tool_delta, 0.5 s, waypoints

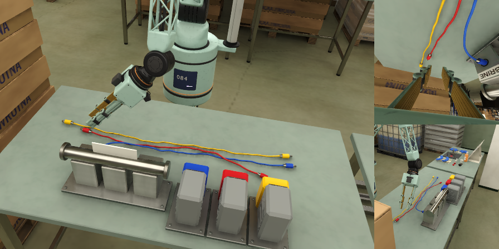R -291 754 901, -70 72 -3, 3 -1 -100, 38. Camera 866, 4 65 76, 100 -7 0

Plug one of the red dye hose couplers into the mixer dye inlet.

R497477508525499525500
